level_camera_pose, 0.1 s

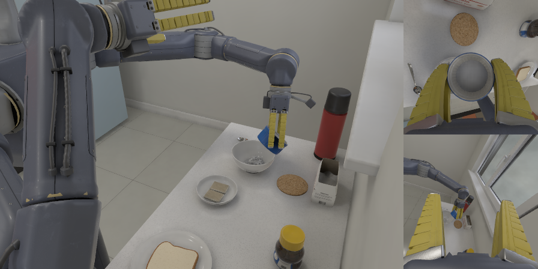R -37 127 593, 67 11 73, 71 -40 -59, 110. L 220 546 787, -6 95 -32, -19 -33 -93, 83. Camera 687, -1 54 84, 100 2 0
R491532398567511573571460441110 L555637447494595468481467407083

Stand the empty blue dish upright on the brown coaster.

L559639443508595470473473407073
